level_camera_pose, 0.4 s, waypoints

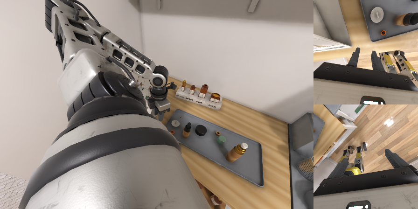R 338 152 -246, 0 100 0, 38 0 -93, 110. L 7 398 343, -1 100 0, 46 1 -89, 34. Base. Head 68 43. Camera 514, 0 69 73, 100 0 0
R585538189500600500538500407110 L502600336499600500546501411034 B500500500 E500500

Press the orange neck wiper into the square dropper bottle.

L520618329500600500510500400034
